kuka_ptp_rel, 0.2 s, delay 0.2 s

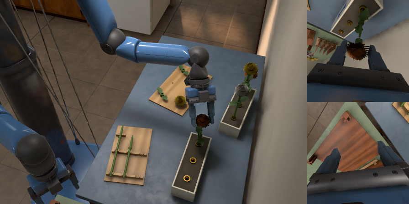R joints 0 0 112 0 -108 11, 441 -216 210, 7 0 -100, 20 98 1, 94. L joints 19 14 87 30 -81 -57, 598 282 207, 45 -36 -81, 62 79 0, 53. Torso joints 845. Base. Camera 905 -324 1048, -44 50 -75, 75 66 0

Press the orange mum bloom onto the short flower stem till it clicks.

L: PTP_REL {A1 -0.08, A2 -0.10, A3 -1.50, A4 0.12, A5 1.43, A6 -0.77}
L: GRIP(47.4)
